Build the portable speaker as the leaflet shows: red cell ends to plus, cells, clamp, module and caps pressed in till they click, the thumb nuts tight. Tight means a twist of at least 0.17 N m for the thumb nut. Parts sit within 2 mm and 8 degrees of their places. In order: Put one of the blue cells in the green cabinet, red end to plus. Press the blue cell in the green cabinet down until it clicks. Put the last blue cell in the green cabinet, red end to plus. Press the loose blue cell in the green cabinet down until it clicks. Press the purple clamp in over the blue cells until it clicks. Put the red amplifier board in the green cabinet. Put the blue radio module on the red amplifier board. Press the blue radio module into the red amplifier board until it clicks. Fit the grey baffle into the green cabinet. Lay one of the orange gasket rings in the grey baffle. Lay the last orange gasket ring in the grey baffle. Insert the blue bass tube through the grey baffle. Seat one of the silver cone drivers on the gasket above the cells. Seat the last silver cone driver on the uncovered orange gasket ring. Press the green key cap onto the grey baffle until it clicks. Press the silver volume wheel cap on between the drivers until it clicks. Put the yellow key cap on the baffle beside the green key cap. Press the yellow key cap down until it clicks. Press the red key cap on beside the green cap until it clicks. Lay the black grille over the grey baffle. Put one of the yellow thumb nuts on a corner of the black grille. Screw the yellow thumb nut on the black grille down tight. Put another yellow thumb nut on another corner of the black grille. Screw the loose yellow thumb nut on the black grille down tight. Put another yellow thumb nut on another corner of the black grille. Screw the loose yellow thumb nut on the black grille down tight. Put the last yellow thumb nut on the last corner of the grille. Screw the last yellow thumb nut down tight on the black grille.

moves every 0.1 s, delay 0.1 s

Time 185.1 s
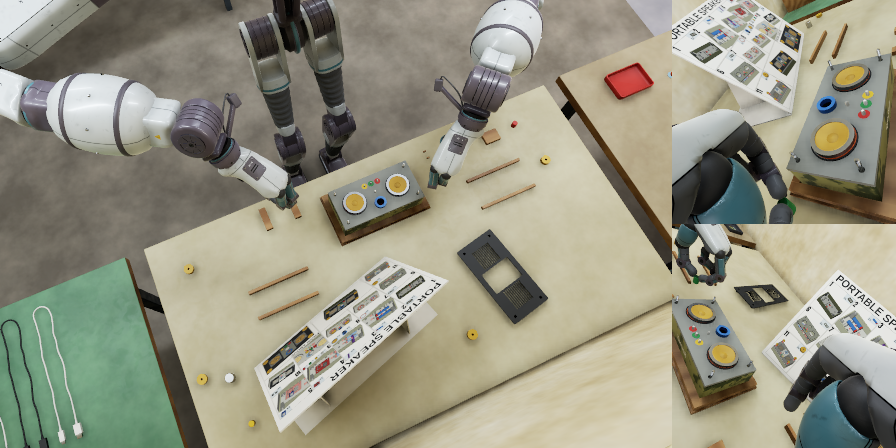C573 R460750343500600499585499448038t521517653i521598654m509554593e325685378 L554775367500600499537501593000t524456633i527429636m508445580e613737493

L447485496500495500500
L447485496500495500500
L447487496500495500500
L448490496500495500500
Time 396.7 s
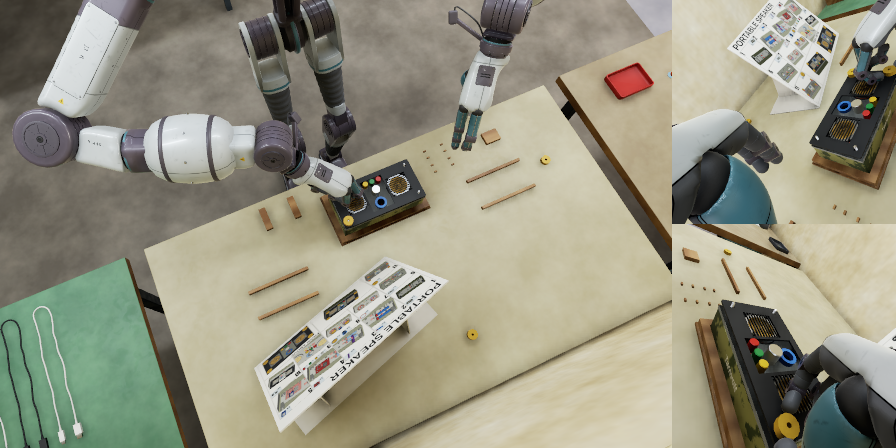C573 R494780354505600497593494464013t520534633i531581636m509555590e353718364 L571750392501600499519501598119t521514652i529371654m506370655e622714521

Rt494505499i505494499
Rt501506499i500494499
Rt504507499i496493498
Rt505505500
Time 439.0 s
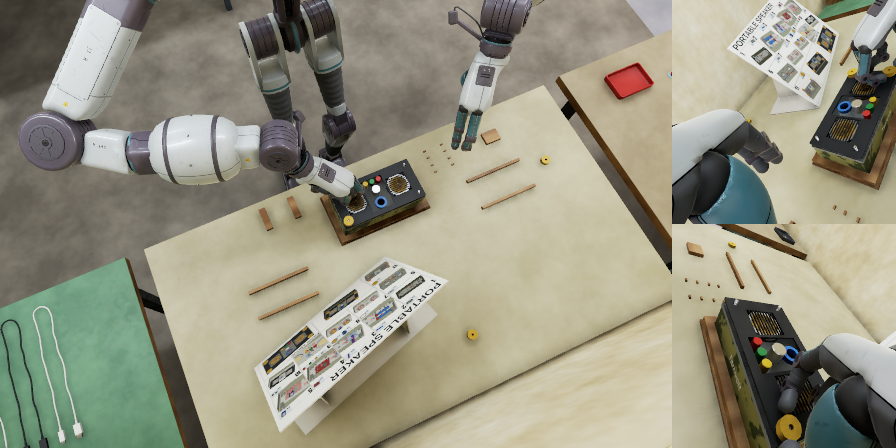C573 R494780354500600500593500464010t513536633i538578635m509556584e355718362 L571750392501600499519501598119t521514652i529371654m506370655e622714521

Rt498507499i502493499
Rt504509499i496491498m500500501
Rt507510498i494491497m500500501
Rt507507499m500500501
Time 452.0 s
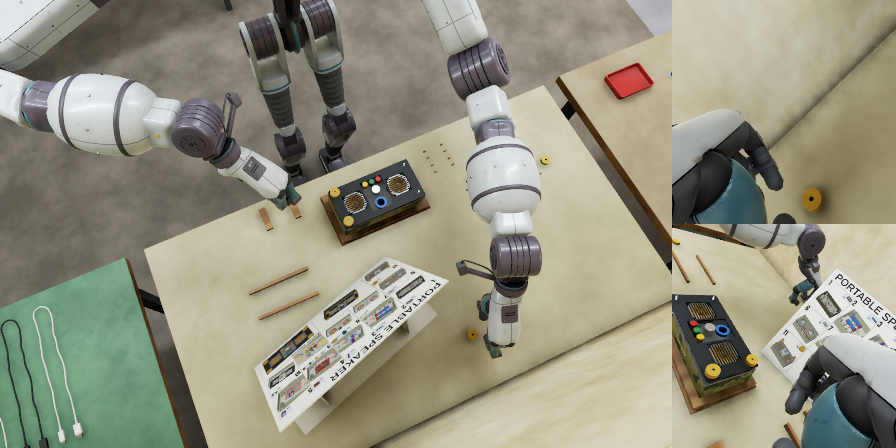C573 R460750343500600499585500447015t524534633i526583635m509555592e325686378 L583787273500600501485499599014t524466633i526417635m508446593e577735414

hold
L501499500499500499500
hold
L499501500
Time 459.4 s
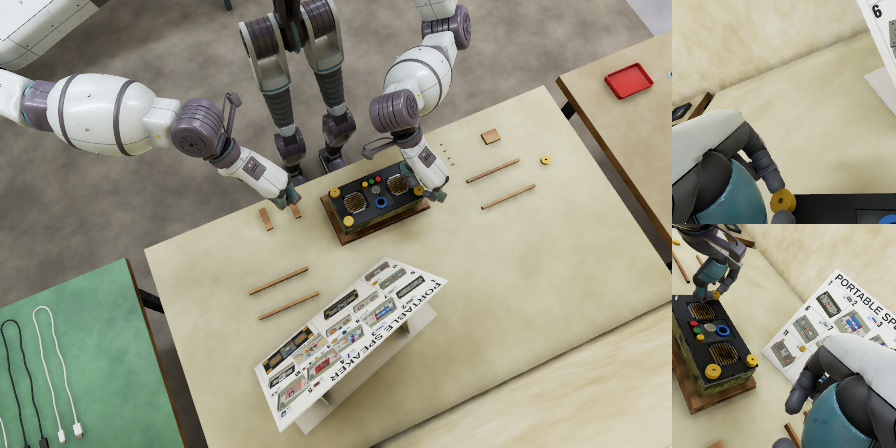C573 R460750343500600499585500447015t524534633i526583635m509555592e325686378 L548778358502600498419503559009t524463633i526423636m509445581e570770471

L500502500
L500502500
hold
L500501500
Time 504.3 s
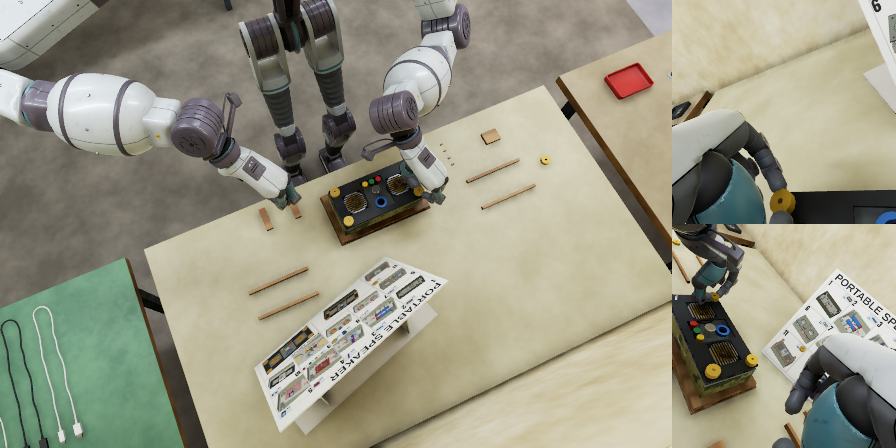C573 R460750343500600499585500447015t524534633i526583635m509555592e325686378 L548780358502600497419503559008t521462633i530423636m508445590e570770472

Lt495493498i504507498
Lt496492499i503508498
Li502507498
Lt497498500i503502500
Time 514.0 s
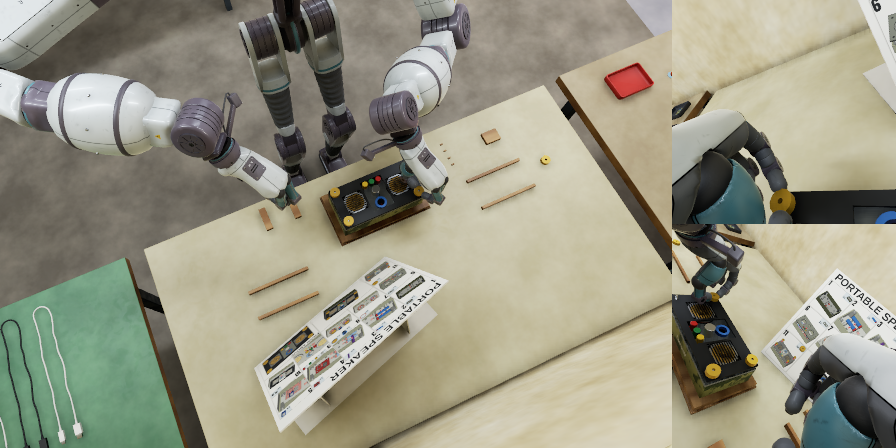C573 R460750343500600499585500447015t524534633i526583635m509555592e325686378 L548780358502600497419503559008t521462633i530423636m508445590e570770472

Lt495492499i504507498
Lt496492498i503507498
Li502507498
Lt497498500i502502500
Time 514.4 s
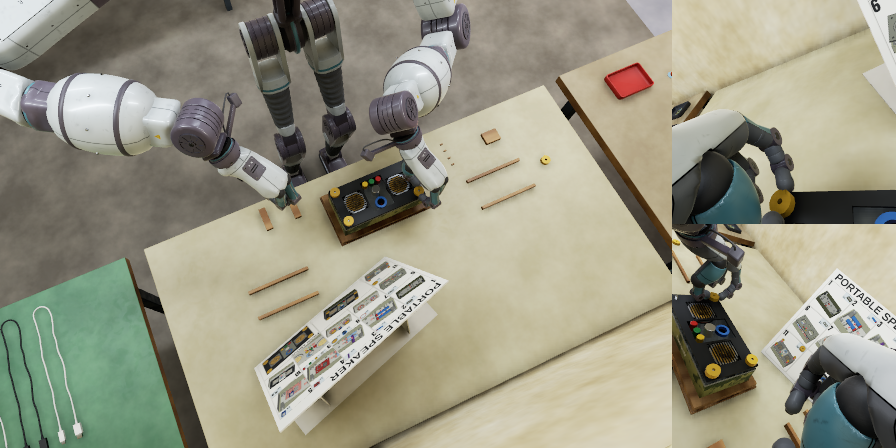C573 R460750343500600499585500447015t524534633i526583635m509555592e325686378 L548780358502600497419503559002t513458633i538427636m508445590e570770472

Lt496501500i503499500
Lt495503500i503497500
Lt499504500i501496500
Lt506505500i495495500
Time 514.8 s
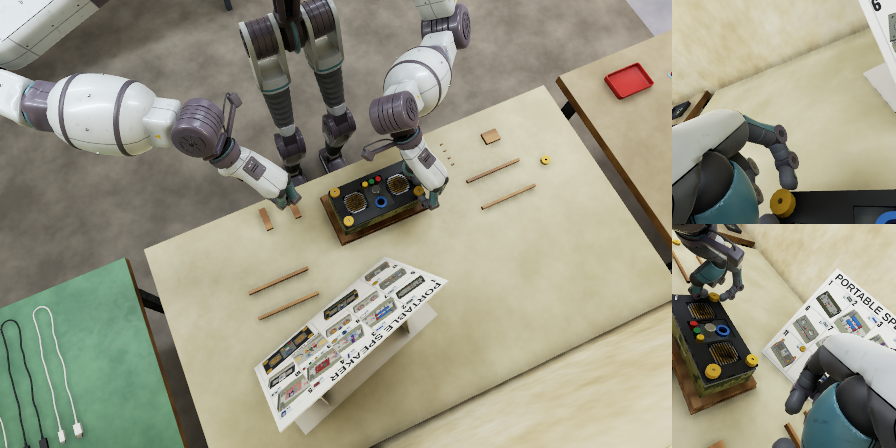C573 R460750343500600499585500447015t524534633i526583635m509555592e325686378 L548780358502600497419503559004t508459633i541425636m508445590e570770472

Lt512505500i489494500
Lt513504500i487495500
Lt509502500i491499499
Lt505498500i496504499
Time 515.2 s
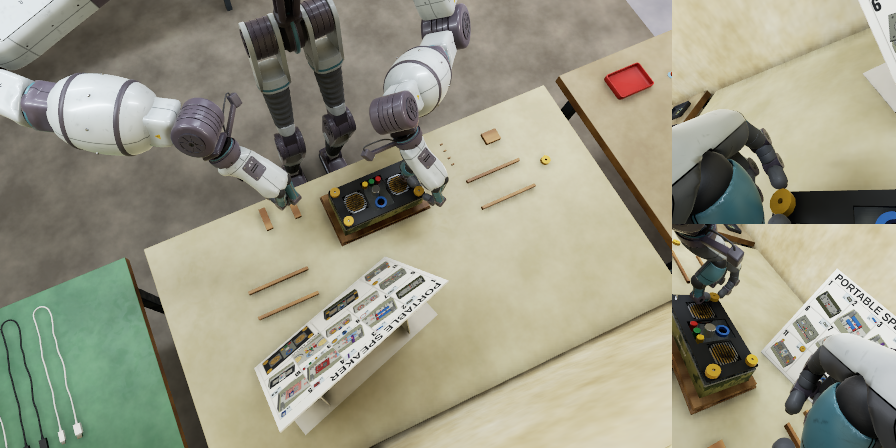C573 R460750343500600499585500447015t524534633i526583635m509555592e325686378 L548780358502600497419503559013t522465633i527418636m508445590e570770472

Lt502495499i499507499
Lt501493499i500507499
Lt499494499i501506499
Lt498495499i502505499
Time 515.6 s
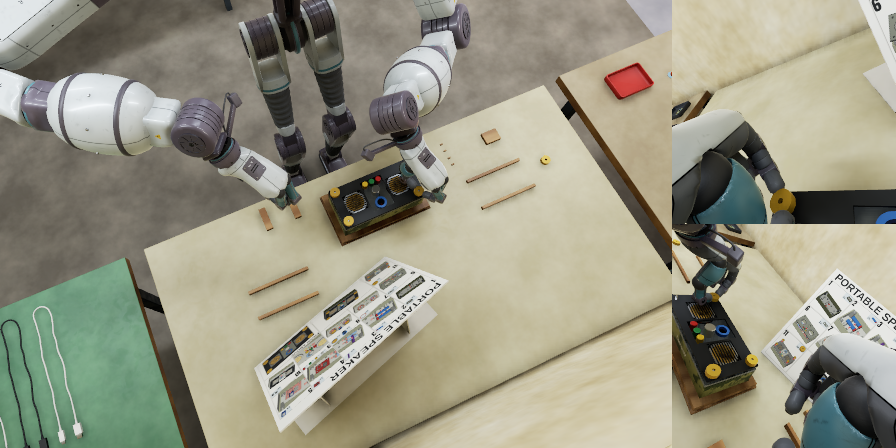C573 R460750343500600499585500447015t524534633i526583635m509555592e325686378 L548780358502600497419503559009t524463633i526422636m508445590e570770472

Lt497495498i503505498
Lt496494498i504506498
Lt495493498i505507498
Lt495493499i505507498
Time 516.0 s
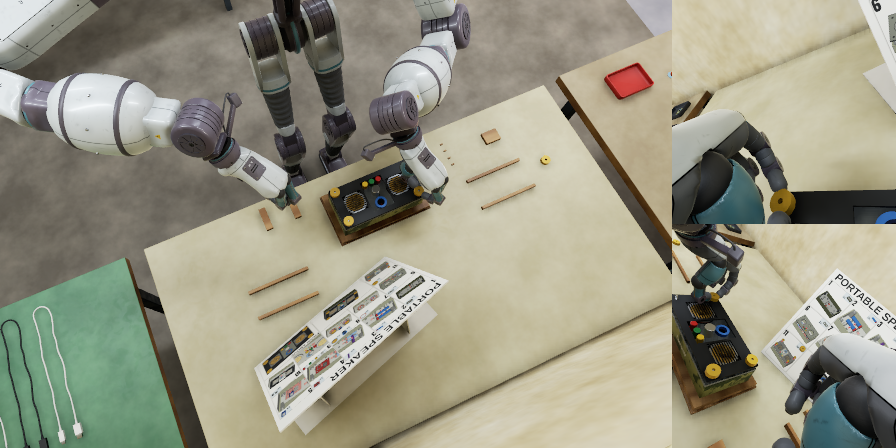C573 R460750343500600499585500447015t524534633i526583635m509555592e325686378 L548780358502600497419503559007t519462633i530423636m508445590e570770472

Lt496492499i504508498
Lt498492499i503508498
Lt499493499
Lt497500500i503500500
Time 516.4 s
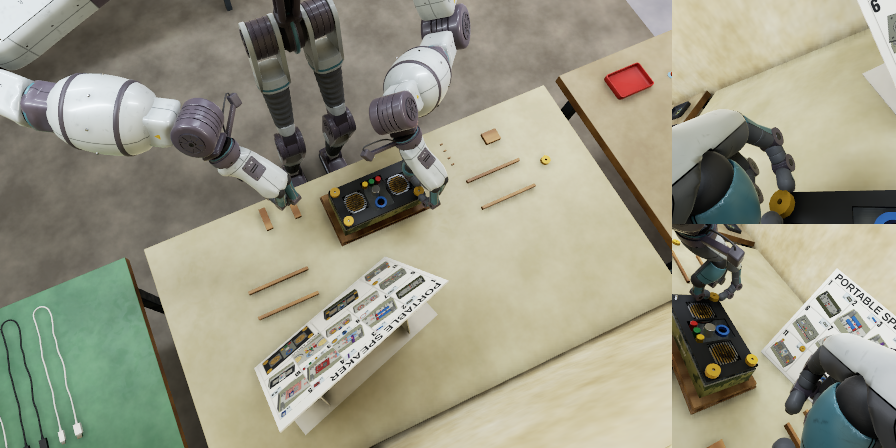C573 R460750343500600499585500447015t524534633i526583635m509555592e325686378 L548780358502600497419503559001t512457633i538427636m508445590e570770472

Lt496503500i504497500
Lt497504500i502497500
Lt502505500i497495500
Lt509505500i491494500
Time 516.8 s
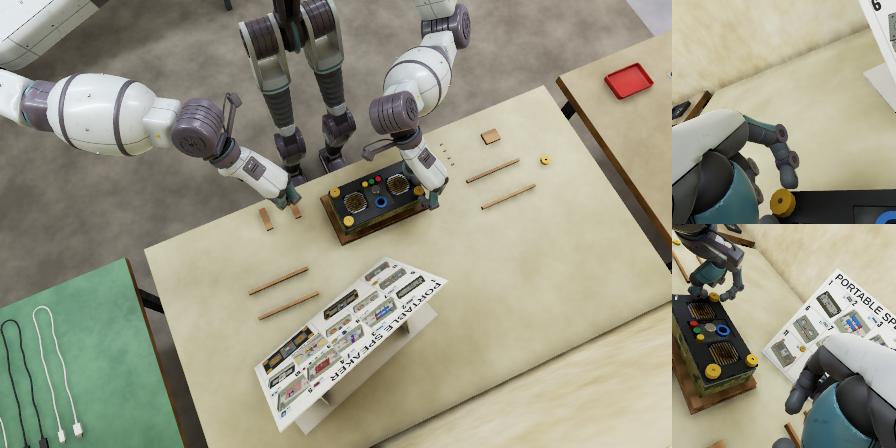C573 R460750343500600499585500447015t524534633i526583635m509555592e325686378 L548780358502600497419503559006t509461633i540424636m508445590e570770472

Lt514505500i488494500
Lt512503499i490497499
Lt507500499i494502499
Lt503496499i498506499
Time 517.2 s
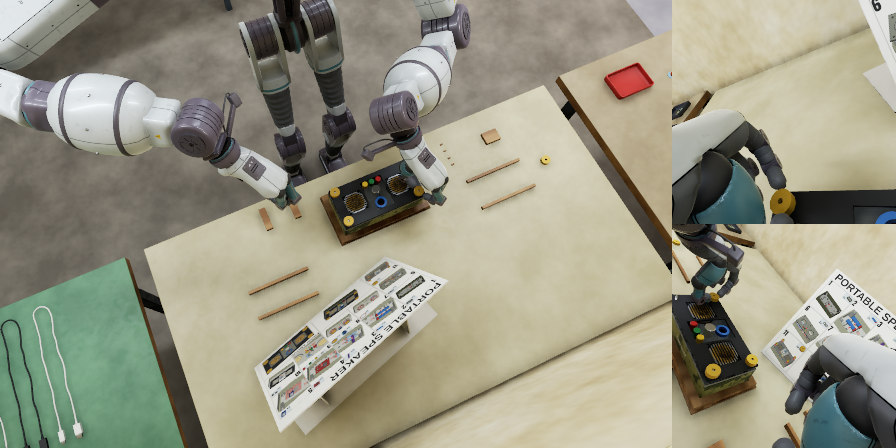C573 R460750343500600499585500447015t524534633i526583635m509555592e325686378 L548780358502600497419503559013t523465632i528418635m508445590e570770472

Lt501494499i500508499
Lt499494500
Lt498495499
Lt497495499i502505498
Lt496494498i504506498
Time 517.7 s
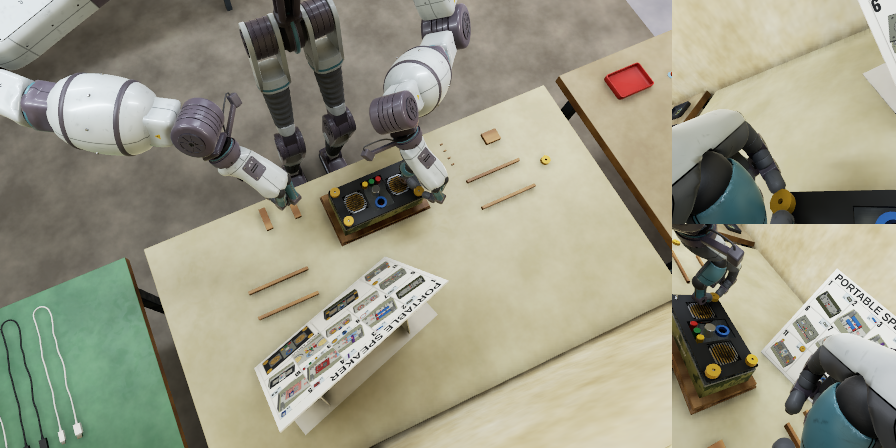C573 R460750343500600499585500447015t524534633i526583635m509555592e325686378 L548780358502600497419503559008t523462633i527423636m508445590e570770472

Lt495494499i505506498
Lt495493499i505507498
Lt495492499i504508498
Li503508498
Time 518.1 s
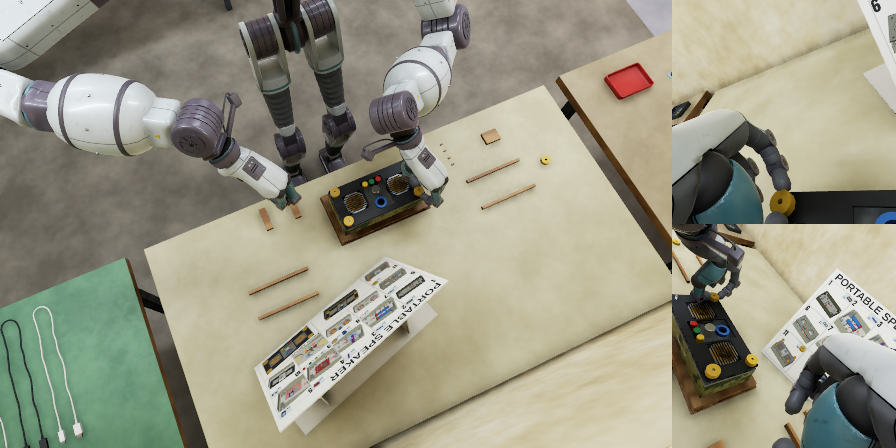C573 R460750343500600499585500447015t524534633i526583635m509555592e325686378 L548780358502600497419503559005t515460633i535425636m508445590e570770472

Lt498493499
Lt500495499i500506498
Lt498499500i501502499
Lt496502500i503498500
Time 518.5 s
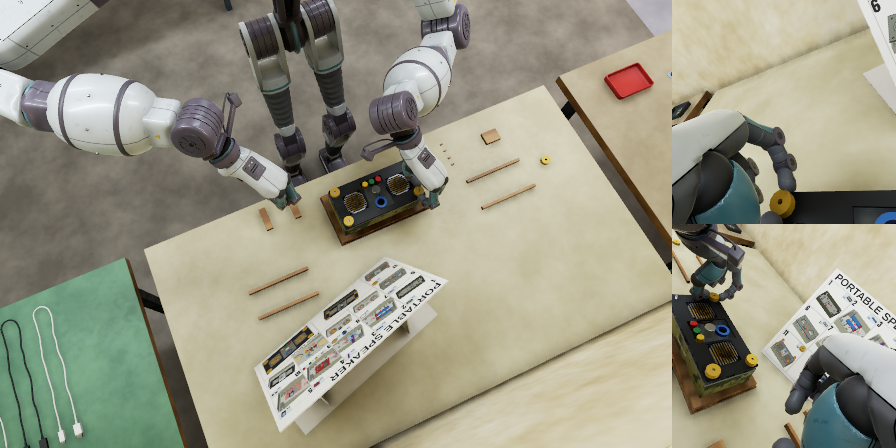C573 R460750343500600499585500447015t524534633i526583635m509555592e325686378 L548780358502600497419503559001t512458633i539427636m508445590e570770472

Lt496503500
Lt501505500i499495500
Lt508505500i492494500
Lt513505500i488494500
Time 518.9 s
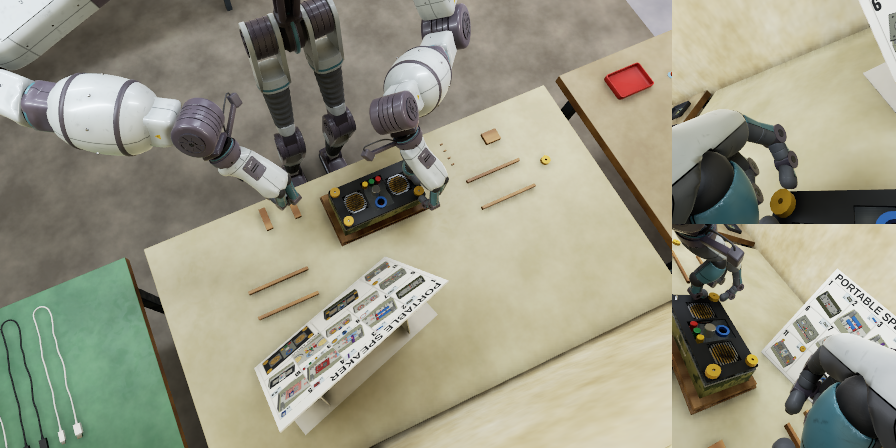C573 R460750343500600499585500447015t524534633i526583635m509555592e325686378 L548780358502600497419503559009t512462633i538422636m508445590e570770472

Lt513504500i489496500
Lt499500500i501500500m500500501
Lt503502500i497498499m500501503
hold
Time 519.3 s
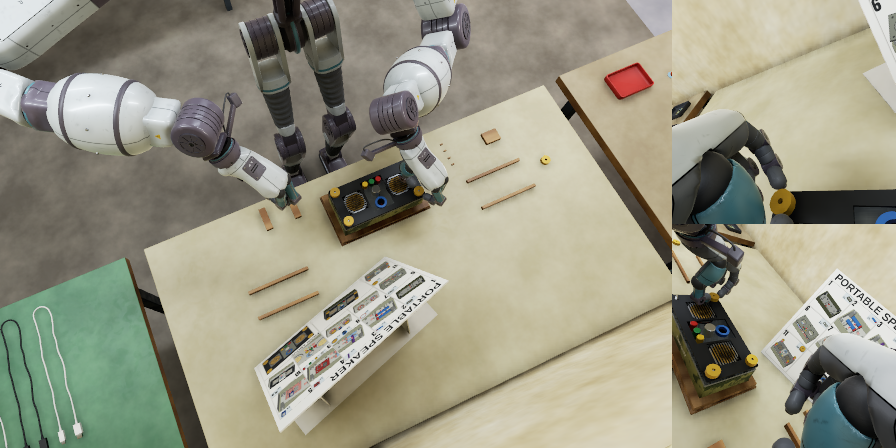C573 R460750343500600499585500447015t524534633i526583635m509555592e325686378 L548780358502600497419503559013t520465633i531419636m508445590e570770472

Lt505498500i495503499
Lt501495500i498505500
hold
Lt500502500i500505500
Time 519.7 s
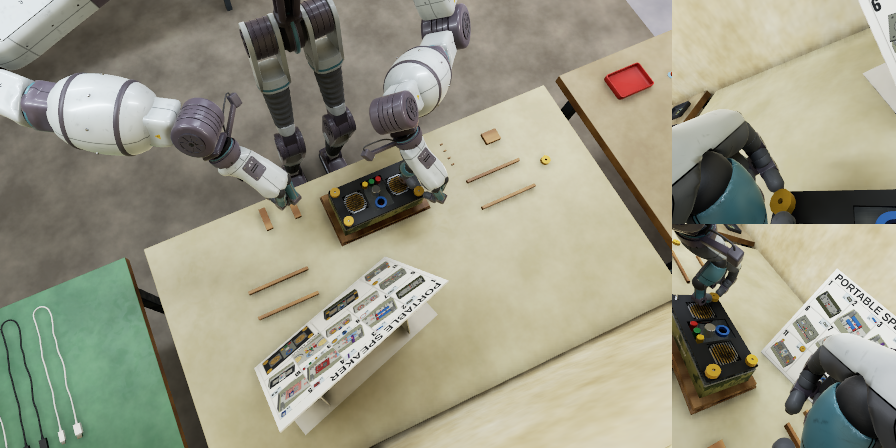C573 R460750343500600499585500447015t524534633i526583635m509555592e325686378 L548780358502600497419503559010t524464633i526421635m508446593e570770472

Lt500502500i500501500
Lt501499499i501502499m500500498
Lt501497499i501502498m500501496
Lt501496499i501504499
Lt500497499m500500496
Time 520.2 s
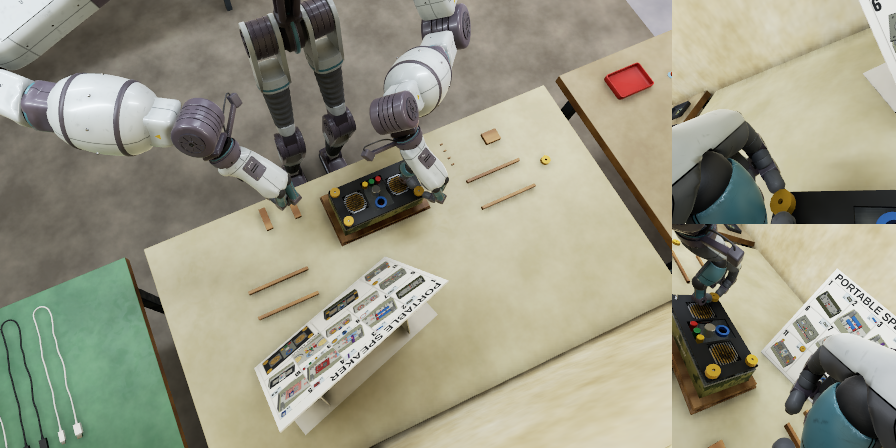C573 R460750343500600499585500447015t524534633i526583635m509555592e325686378 L548780358502600497419503559009t524464633i527423635m508447590e570770472

Lm500500496
Lt500497499m500500496
Li500503498m500500496
Lm500500497
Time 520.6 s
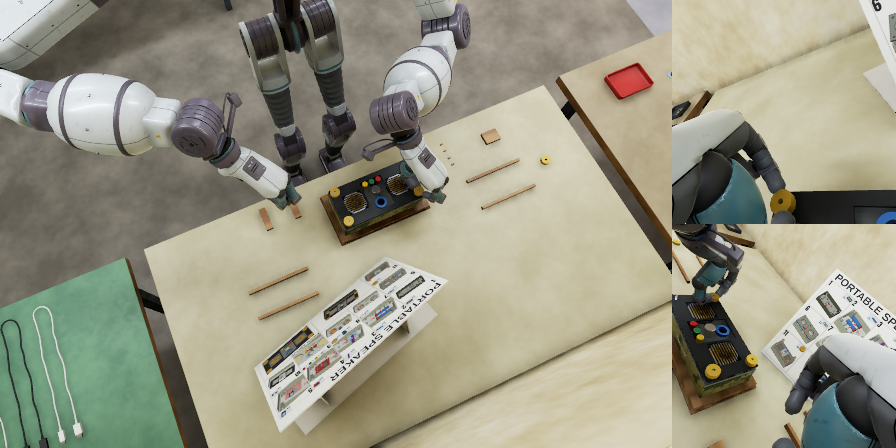C573 R460750343500600499585500447015t524534633i526583635m509555592e325686378 L548780358502600497419503559009t524464633i527423636m509447585e570770472

Lm500499497
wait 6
Lt500498499i500501499m500500502
Lt500502500i500496500m500500503
Lt500503500i500495500m500500504
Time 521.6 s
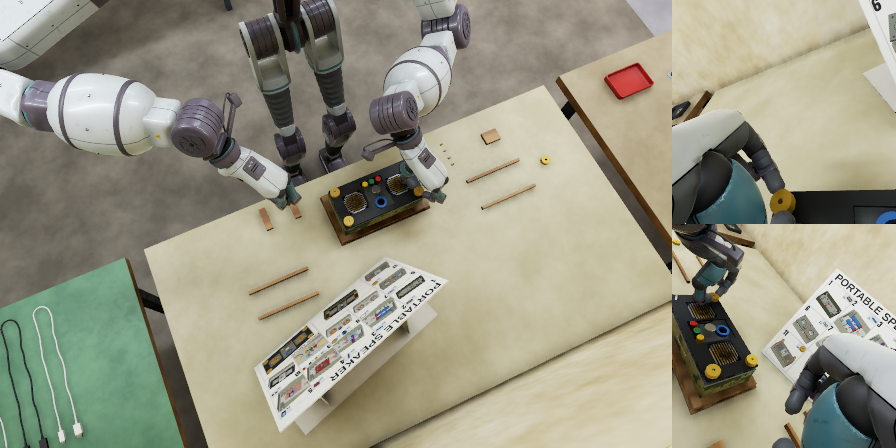C573 R460750343500600499585500447015t524534633i526583635m509555592e325686378 L548780358502600497419503559009t524464633i526422635m509446582e570770472

Lm500500503
Lm500500503
hold
Lt500499500i500501500m500500502
Lt500498500i500504500
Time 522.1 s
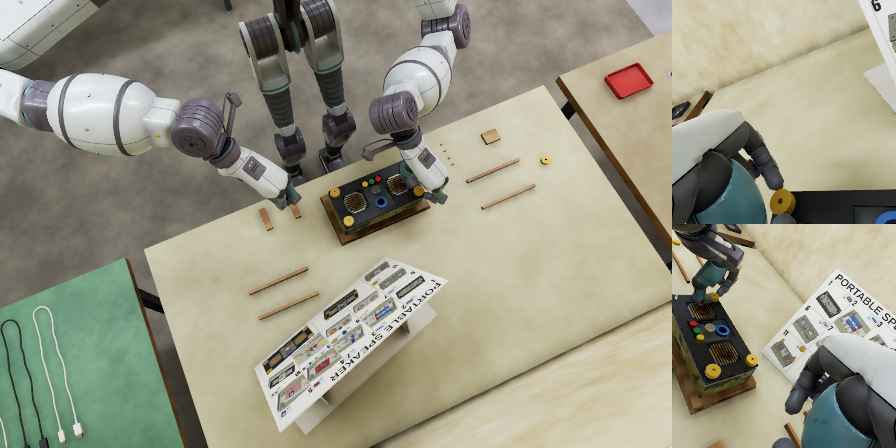C573 R460750343500600499585500447015t524534633i526583635m509555592e325686378 L548780358502600497419503559014t524466633i526418635m508446587e570770472

Lt500495499i500507499m500500502
Lt501493499i501508499
Lt499494499
Li502505499
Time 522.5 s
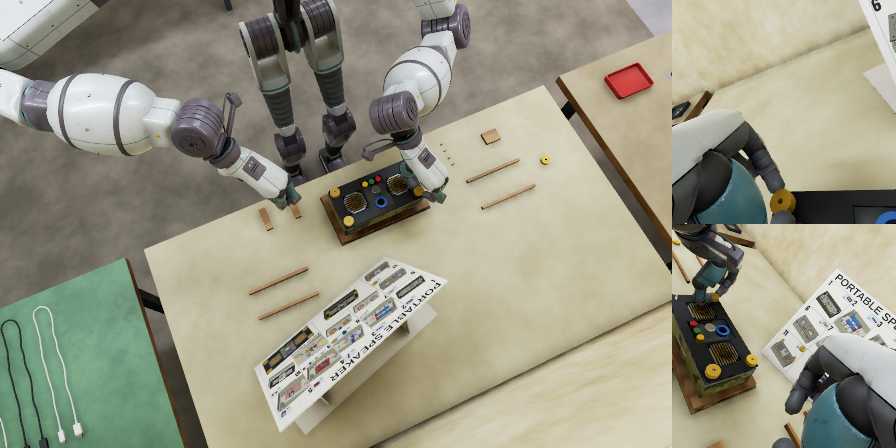C573 R460750343500600499585500447015t524534633i526583635m509555592e325686378 L548780358502600497419503559008t524463633i527423635m508446589e570770472

Lt497495498i503505498
Lt496495498i504506498m500500501
Lt495494499i505506498
Lt495493499i505507498
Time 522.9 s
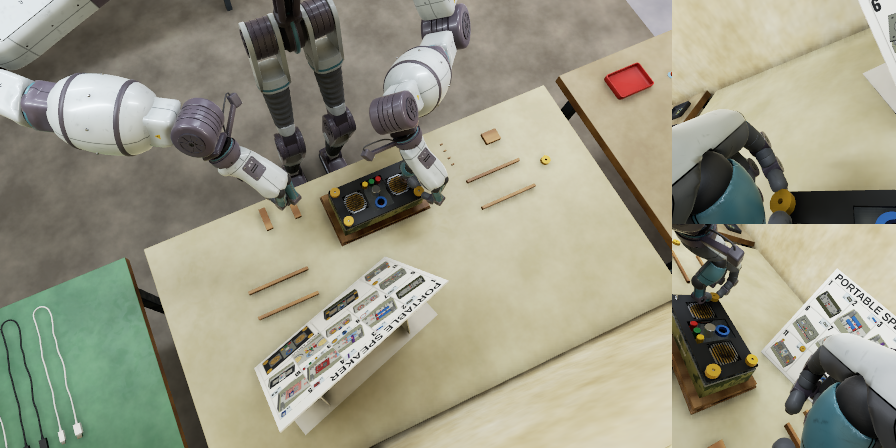C573 R460750343500600499585500447015t524534633i526583635m509555592e325686378 L548780358502600497419503559007t519462633i531424635m508446590e570770472

Lt495493499i504507498
Lt496492499i502507498
Li501507498
Lt496499500i502502500
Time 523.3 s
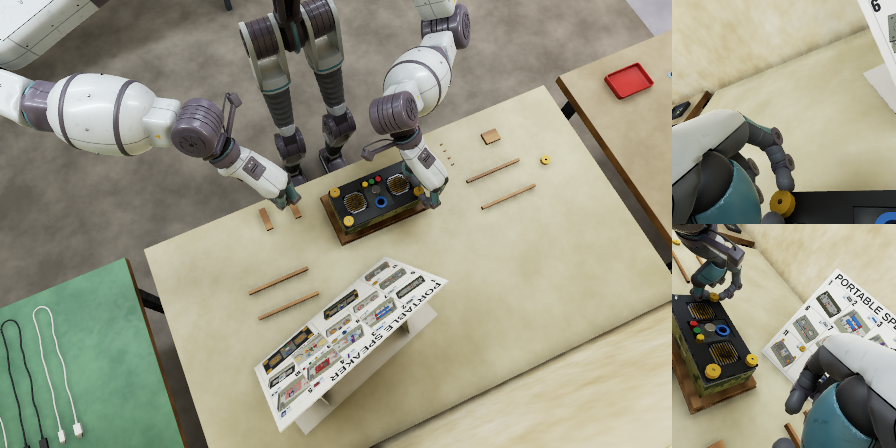C573 R460750343500600499585500447015t524534633i526583635m509555592e325686378 L548780358502600497419503559001t513458633i538427635m508446590e570770472

Lt495502500i503499500
Lt496504500i503497500
Lt501505499i500496499
Lt508505500i494494500
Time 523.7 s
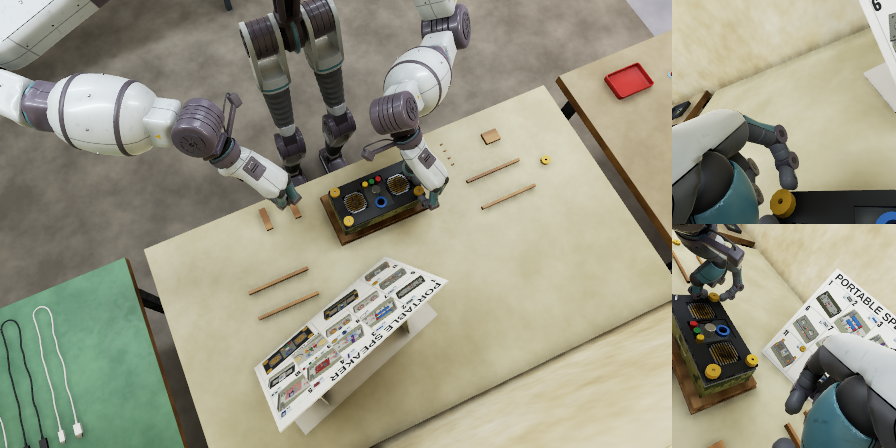C573 R460750343500600499585500447015t524534633i526583635m509555592e325686378 L548780358502600497419503559004t508460633i541425636m508446590e570770472

Lt513505500i488494500
Lt513504500i488496500
Lt508501499i492500499
Lt504497500i497504499
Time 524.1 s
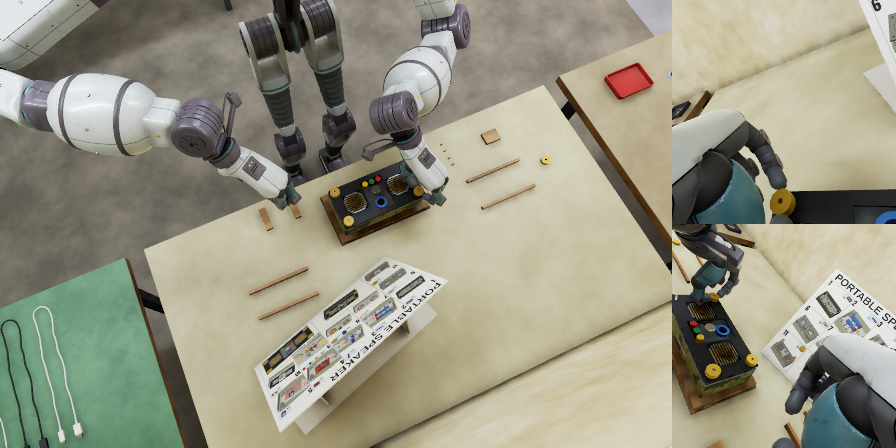C573 R460750343500600499585500447015t524534633i526583635m509555592e325686378 L548780358502600497419503559013t523466633i528419635m508446590e570770472

Lt501494499i499507498
Lt499494499i500507499
Li501506499
Lt498495499i503505499
Lt497495499i504506498
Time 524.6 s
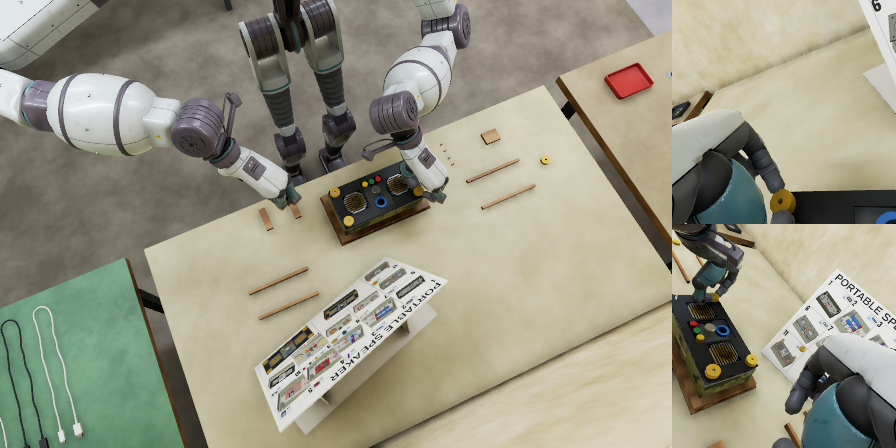C573 R460750343500600499585500447015t524534633i526583635m509555592e325686378 L548780358502600497419503559008t523463633i526423635m508446590e570770472

Lt495494499i505506498
Lt495493499i505507498
L500501500t494493498i504507498
Lt495492498i503508498
